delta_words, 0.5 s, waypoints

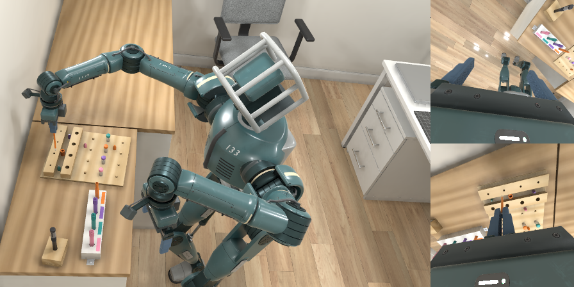R -339 1247 1142, 0 100 0, -1 0 100, 4. L 39 978 612, 0 100 0, -42 0 91, 110. Base. Camera 1428, 14 72 68, 98 -19 0

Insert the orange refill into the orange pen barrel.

R right 125 up 84 near 121 ccw 3 close 4 L right 0 B500500500
